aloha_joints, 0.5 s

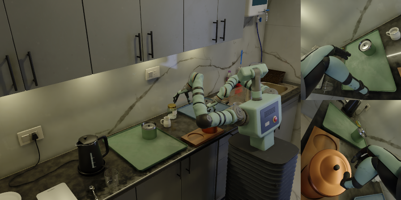R joints 111 34 -77 121 83 -68 82, 361 125 148, 5 8 -100, 51 85 10, 17, tips 14 19 91, 14 60 92, 5 37 62. L joints 150 119 -91 121 144 -139 108, 346 431 349, 0 0 -100, -87 -50 0, 81, tips 13 10 103, 18 -89 104, 3 -90 105. Torso joints 201. Base. Camera -805 1574 1060, 73 -56 -39, -62 -78 -5
[2.620, 2.080, -1.594, 2.115, 2.512, -2.421, 1.886, 1.00, 0.013, 0.010, 0.103, 0.018, -0.089, 0.104, 0.003, -0.090, 0.105, 1.935, 0.602, -1.344, 2.111, 1.449, -1.185, 1.435, 0.21, 0.014, 0.019, 0.091, 0.014, 0.060, 0.092, 0.005, 0.037, 0.062, 0.201, 0.000, 0.000, 0.000]

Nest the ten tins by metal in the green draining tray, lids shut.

[2.620, 2.081, -1.594, 2.115, 2.511, -2.421, 1.883, 1.00, 0.013, 0.010, 0.103, 0.018, -0.089, 0.104, 0.003, -0.090, 0.105, 1.838, 0.853, -1.368, 2.122, 1.454, -1.160, 1.355, 0.22, 0.014, 0.019, 0.091, 0.014, 0.060, 0.092, 0.005, 0.036, 0.062, 0.201, 0.000, 0.000, 0.000]
